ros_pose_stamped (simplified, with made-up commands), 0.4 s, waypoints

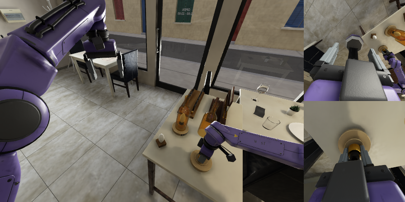R 374 -324 54, 0 0 -100, 65 -76 0, 37. L 578 90 456, 0 0 -100, 0 -100 0, 94. Base. Camera 134 -14 657, 77 -12 -62, -16 -99 0
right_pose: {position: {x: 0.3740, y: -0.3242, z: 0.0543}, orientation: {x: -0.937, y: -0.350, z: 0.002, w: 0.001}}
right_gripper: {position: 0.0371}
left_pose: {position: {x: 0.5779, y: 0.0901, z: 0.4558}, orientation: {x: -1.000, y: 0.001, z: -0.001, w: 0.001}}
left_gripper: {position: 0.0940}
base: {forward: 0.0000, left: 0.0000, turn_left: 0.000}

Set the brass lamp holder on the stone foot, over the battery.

right_pose: {position: {x: 0.3742, y: -0.3226, z: 0.0533}, orientation: {x: -0.737, y: -0.675, z: 0.003, w: 0.001}}
right_gripper: {position: 0.0471}
left_pose: {position: {x: 0.5784, y: 0.0905, z: 0.4555}, orientation: {x: -1.000, y: 0.001, z: -0.001, w: 0.000}}
